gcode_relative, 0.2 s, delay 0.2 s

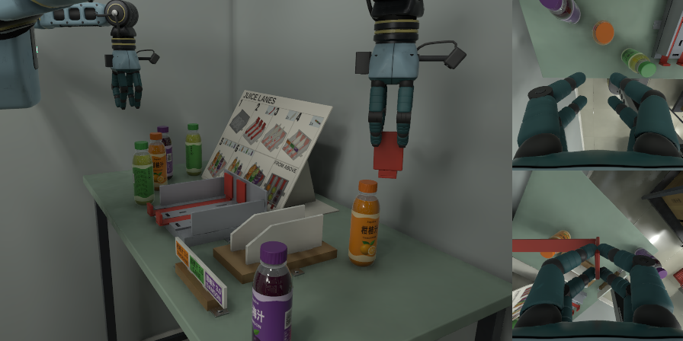R 555 -382 270, 0 -4 -100, -76 -65 2, 0, tips 19 -7 129, 19 7 129, -19 7 129, -19 -7 129. L 362 352 248, 0 0 -100, 0 -100 0, 30, tips 19 23 131, 19 -23 131, -19 -23 131, -19 23 131. Base. Camera 63 -836 397, 49 83 -27, 86 -50 1

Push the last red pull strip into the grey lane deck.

T1 G91 G1 X-5.5 Y37.3 Z10.6 A-0.6 B1.1 C12.4 S0.0
T2 G91 G1 X0.0 Y0.0 Z0.0 A0.0 B0.0 C0.0 S30.3
